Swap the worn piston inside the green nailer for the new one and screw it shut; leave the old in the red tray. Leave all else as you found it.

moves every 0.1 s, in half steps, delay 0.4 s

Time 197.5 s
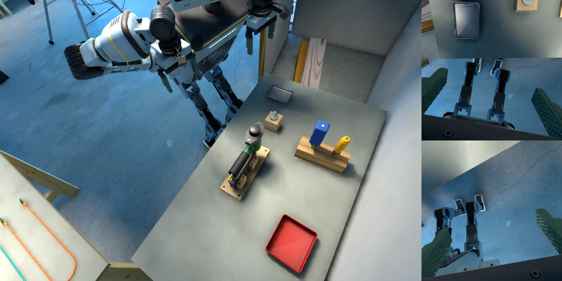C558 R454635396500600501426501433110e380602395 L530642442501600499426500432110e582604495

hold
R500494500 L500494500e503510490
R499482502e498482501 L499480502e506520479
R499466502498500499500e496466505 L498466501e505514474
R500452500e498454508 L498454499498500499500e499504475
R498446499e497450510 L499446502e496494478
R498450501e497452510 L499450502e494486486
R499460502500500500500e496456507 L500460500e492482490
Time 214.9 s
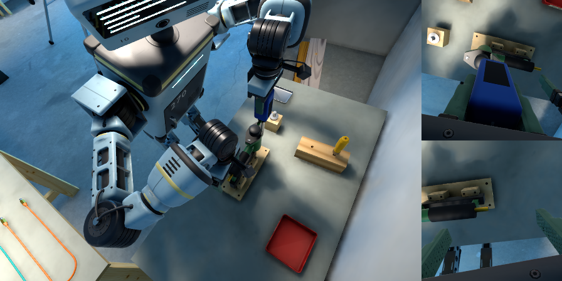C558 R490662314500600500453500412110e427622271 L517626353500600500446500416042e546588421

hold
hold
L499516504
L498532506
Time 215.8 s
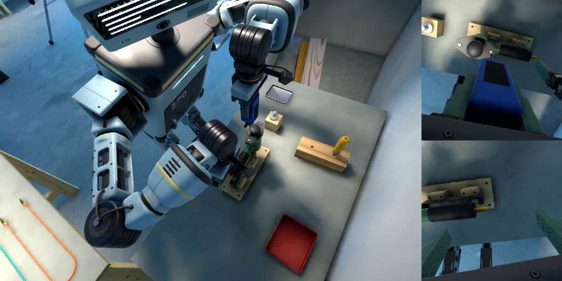C558 R490662314500600500453500412110e427621271 L512630353500600500445500416042e546589420

hold
L498502501
L498508501
L499510502
L499508502
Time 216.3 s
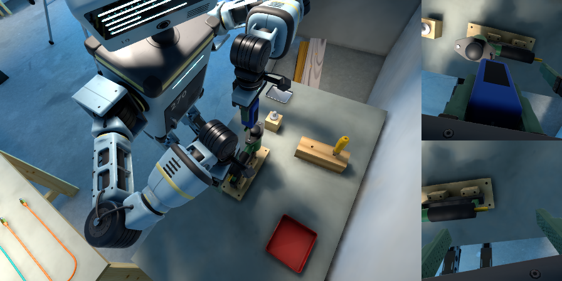C558 R490662314500600500453500412110e427621271 L512634353500600500445500417042e546591419

L500510500
hold
hold
hold
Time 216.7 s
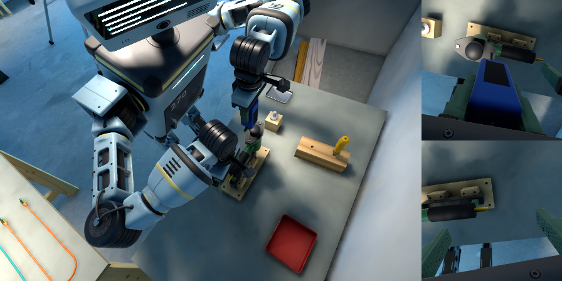C558 R490662314500600500453500412110e427621271 L511636353500600500445500417042e547592420

L500510500
hold
hold
hold
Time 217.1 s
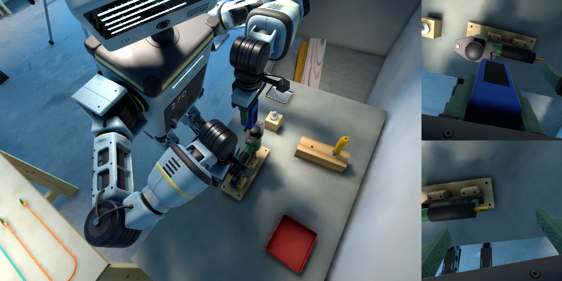C558 R490662314500600500453500412110e427621271 L511635353500600500445500417042e547592419

hold
L501510498
hold
L500508500
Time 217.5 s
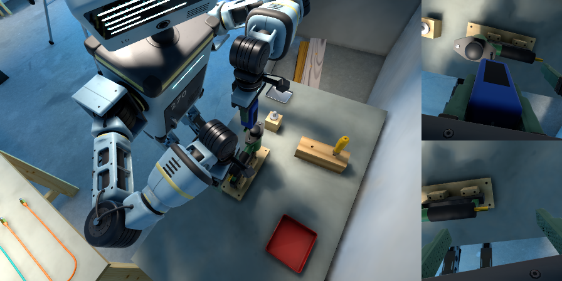C558 R490662314500600500453500412110e427621271 L511635353500600500445500417042e547592420

hold
hold
hold
hold
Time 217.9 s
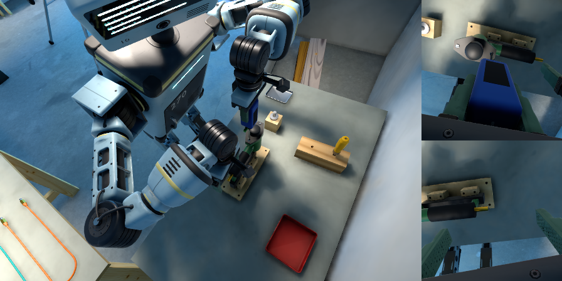C558 R490662314500600500453500412110e427621271 L511635353500600500445500417042e547592419

hold
hold
hold
hold
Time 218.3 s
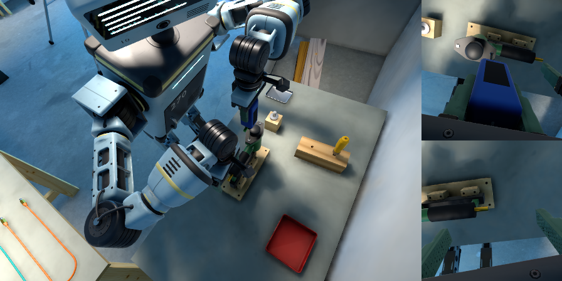C558 R490662314500600500453500412110e427621271 L511635353500600500445500417042e547591419

hold
hold
L500510500
L500508500
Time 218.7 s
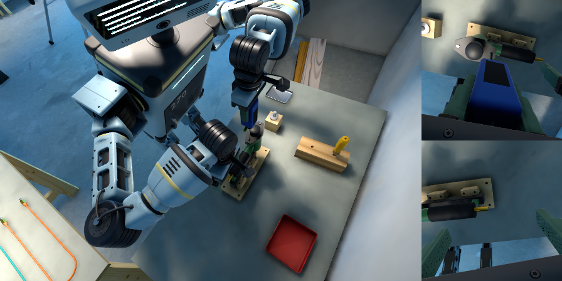C558 R490662314500600500453500412110e427621271 L511635353500600500445500417042e547591420

hold
hold
hold
hold
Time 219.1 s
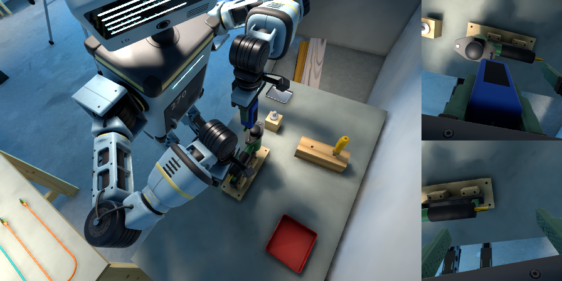C558 R490662314500600500453500412110e427621271 L511635353500600500445500417042e547591420

hold
hold
hold
hold
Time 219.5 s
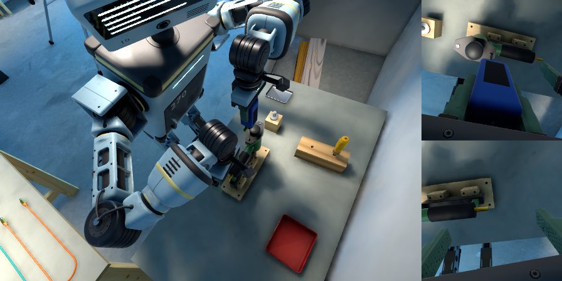C558 R490662314500600500453500412110e427621271 L511635353500600500445500417042e547591420

hold
hold
hold
hold
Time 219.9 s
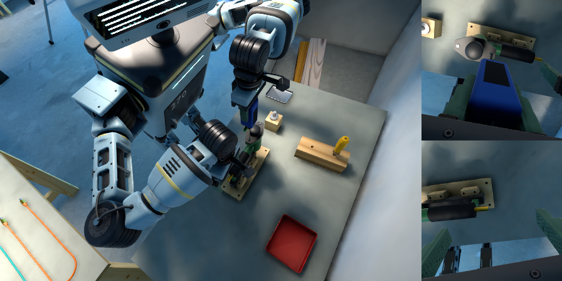C558 R490662314500600500453500412110e427621271 L511635353500600500445500417042e547591420

hold
hold
hold
hold
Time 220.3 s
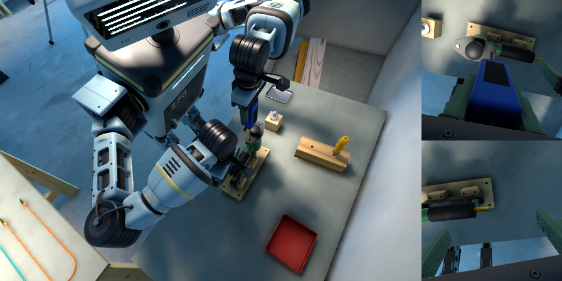C558 R490662314500600500453500412110e427621271 L511635353500600500445500417042e547591420

hold
L500508500
hold
hold
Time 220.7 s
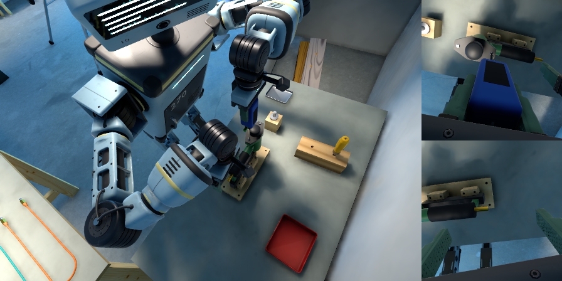C558 R490662314500600500453500412110e427621271 L511635353500600500445500417042e547591420

L500494500
L502480501
L502460501
L506452510
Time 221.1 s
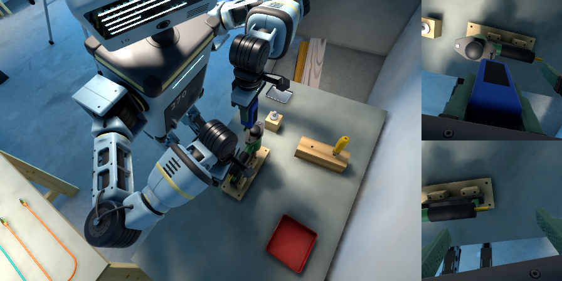C558 R490662314500600500453500412110e427621271 L511635353500600500445500417042e547591420

L524464534
L544484560
L549496570e532506571
L545502564e527504569
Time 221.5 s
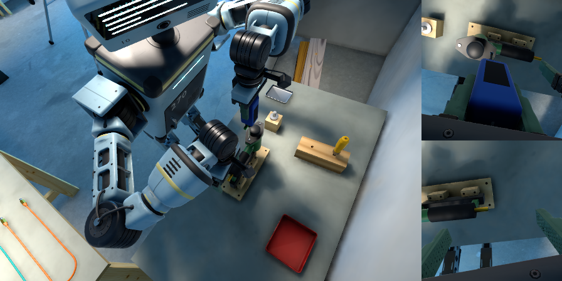C558 R490662314500600500453500412110e427621271 L511629353500600500445500417042e546588420

L528516541
L514528518
L505536505
L502532501
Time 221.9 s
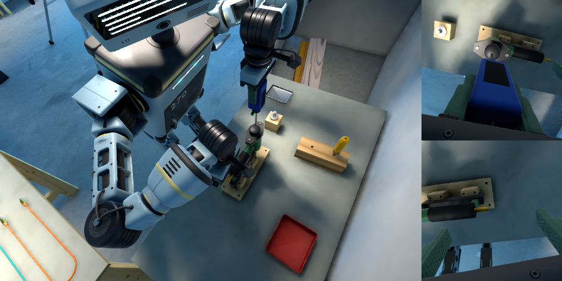C558 R491662314500600500453500412110e427621271 L520626366500600500445500417042e552589435

L500518500
hold
hold
hold
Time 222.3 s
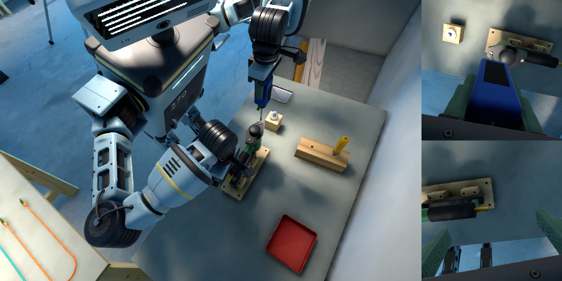C558 R490662314500600500453500412110e427621271 L523632370500600500445500417042e555593438

L498500501
L497500503
L497498503
hold
hold
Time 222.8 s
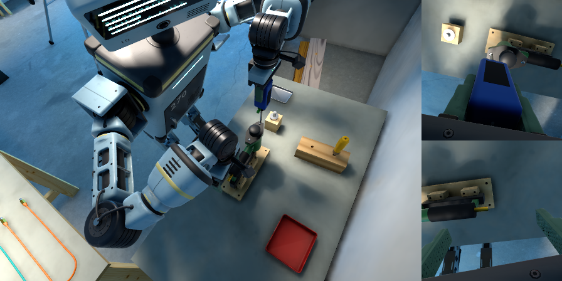C558 R490662314500600500453500412110e427621271 L523634370500600500445500417042e555594438

hold
L500500500
L502506501
L502510501
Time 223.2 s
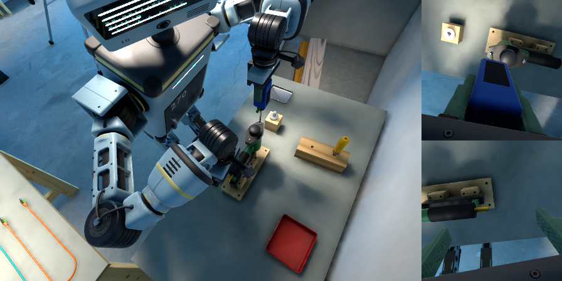C558 R490662314500600500453500412110e427621271 L523634371500600500445500417042e555594438

L500510500
L500510500500500500500
hold
hold
hold
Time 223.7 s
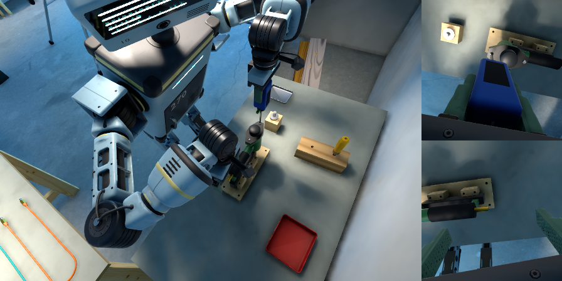C558 R490662314500600500453500412110e427621271 L523635371500600500445500417042e555594438

hold
hold
hold
hold
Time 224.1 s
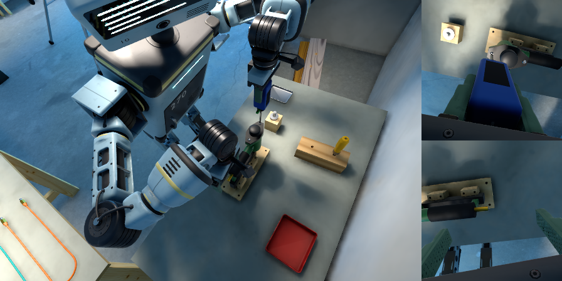C558 R490662314500600500453500412110e427621271 L523635371500600500445500417042e555594438

hold
L501510498
hold
L500508500
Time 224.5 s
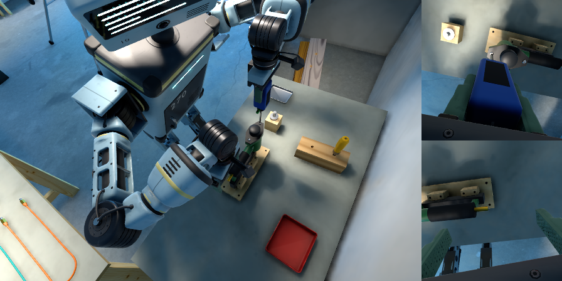C558 R490662314500600500453500412110e427621271 L523635371500600500445500417042e555594438

hold
hold
hold
hold
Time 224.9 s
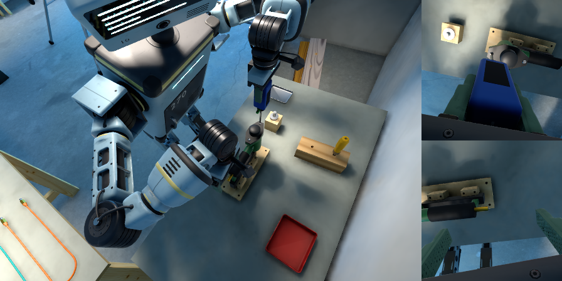C558 R490662314500600500453500412110e427621271 L523635371500600500445500417042e555594438

hold
hold
hold
hold
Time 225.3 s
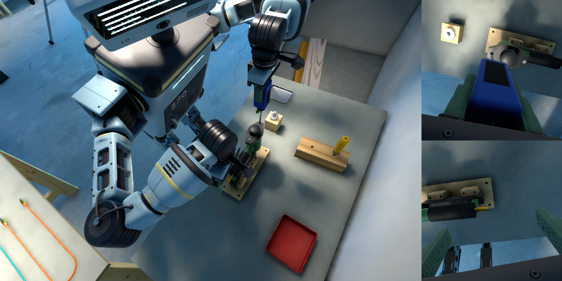C558 R490662314500600500453500412110e427621271 L523635371500600500445500417042e555594438

hold
L502510499
hold
L500510500
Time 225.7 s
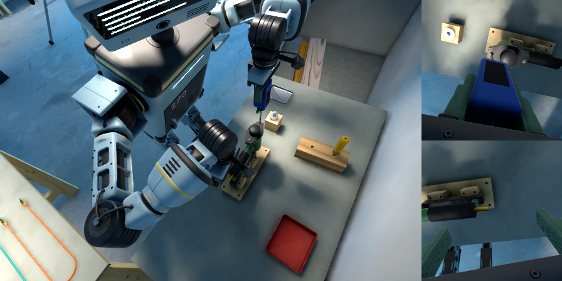C558 R490662314500600500453500412110e427621271 L523635371500600500445500417042e555594438

L500510500
hold
L501508498
hold
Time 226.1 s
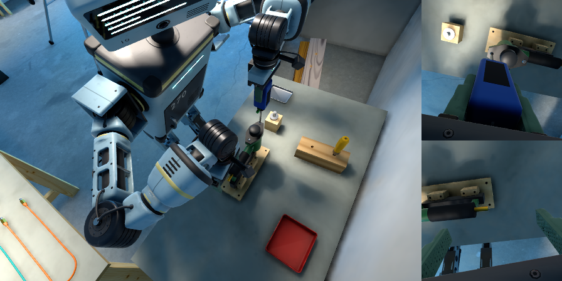C558 R490662314500600500453500412110e427621271 L523635371500600500445500417042e555594438

hold
L500510500
hold
hold
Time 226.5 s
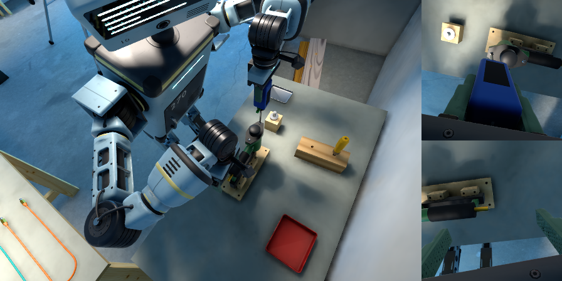C558 R490662314500600500453500412110e427621271 L523634371500600500445500417042e555594438

hold
hold
hold
hold
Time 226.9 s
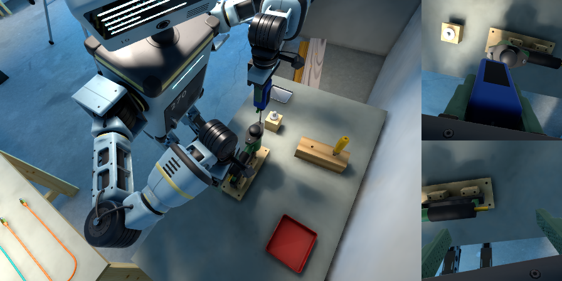C558 R490662314500600500453500412110e427621271 L523634371500600500445500417042e555594438

L502508501
hold
hold
hold
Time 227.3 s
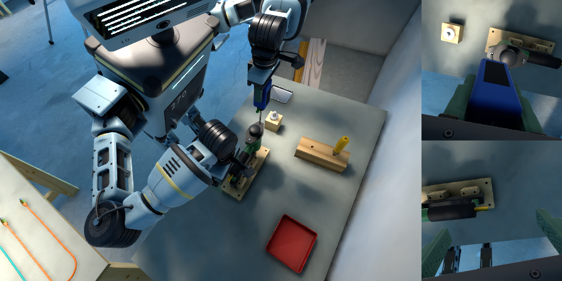C558 R490662314500600500453500412110e427621271 L523634371500600500445500417042e555594438

hold
L501510498
hold
hold
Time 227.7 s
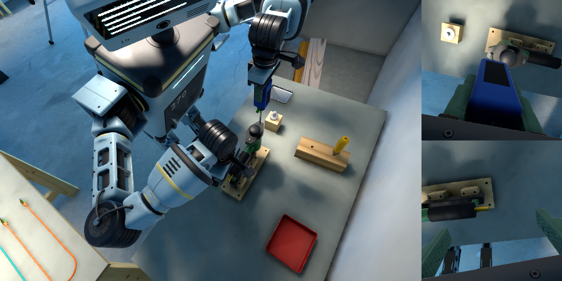C558 R490662314500600500453500412110e427621271 L523634371500600500445500417042e555594438

hold
hold
hold
L500492500
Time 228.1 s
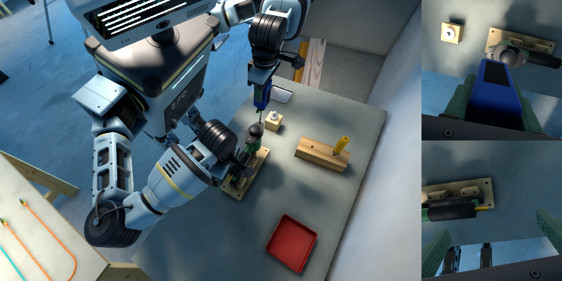C558 R490662314500600500453500412110e427621271 L523634371500600500445500417042e555594438

L504474499
L518460497
R501500504500498500494 L535468493500498500500
R509502519 L561506490
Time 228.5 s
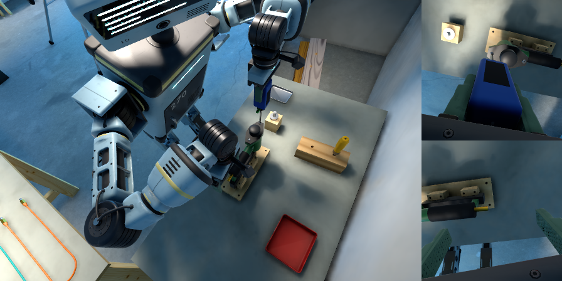C558 R490662314500600500453500412110e427621271 L523634371500600500445500417042e555594438

R522502539500500500487 L581546485500496500500
R537504562 L589564485e514536510
R545504579500500500487 L589562485498498499500
R546504589 L587562484499496498500
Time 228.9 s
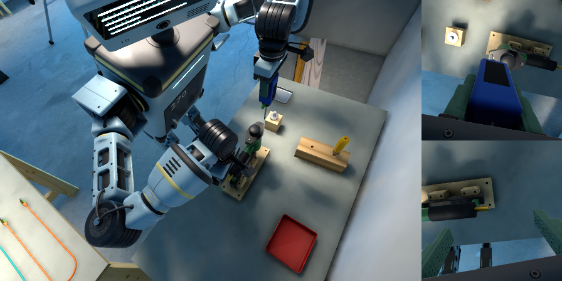C558 R491662316500600500453500411104e429621272 L530630369500600500445500416042e555594439

R548504590502500501487 L587564484
R550504588e585494552 L588564483501496498500
R548504588502502501489e580492557 L588562483
R547504587 L585562484498498499500
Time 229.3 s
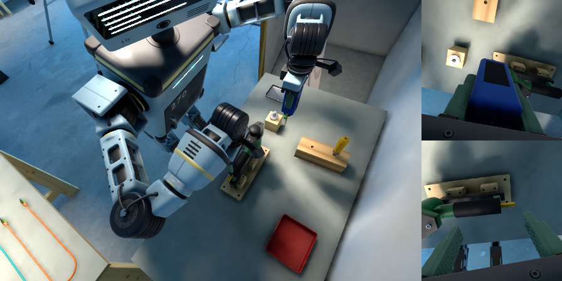C558 R500663332500600499453500412079e446621278 L550644366500600500448500415042e558602440

R544502581501500498494 L576558486498498499500
R534502563 L551554489
R523502544 L525542492499498498500
R511502522 L507522496
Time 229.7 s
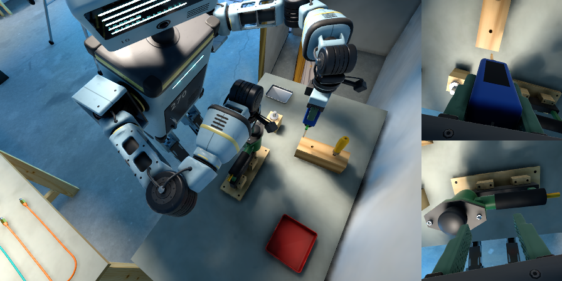C558 R511663351499600500452500412055e464620291 L569658362500600500450500414042e559610437

R502500507
hold
hold
L498512499
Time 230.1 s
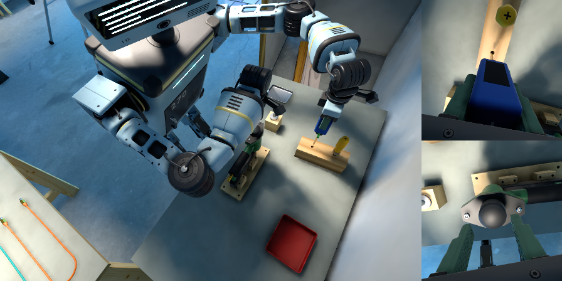C558 R517664362500600500453500412049e472620299 L577667361500600500451500413042e558615435

L496526499
L496532499
L501530498
L500540500
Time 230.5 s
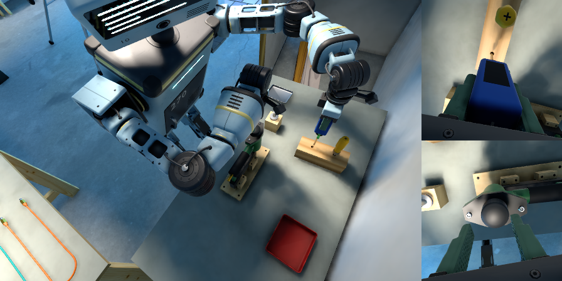C558 R517664362500600500453500412049e472620299 L576668361501600500451500413042e559616435

L500548500
L500544500
L500536500
L498526499
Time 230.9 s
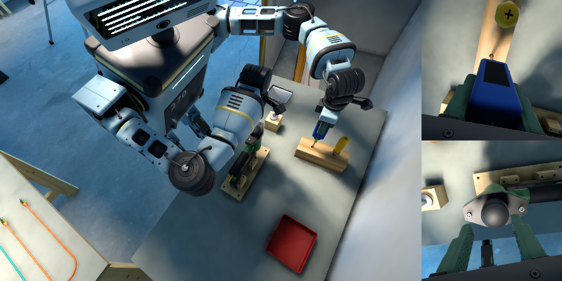C558 R517664362500600500453500412049e472620299 L576676361500600500451500413042e559620435

L498518499
L500508500
L500502500500500500520
hold
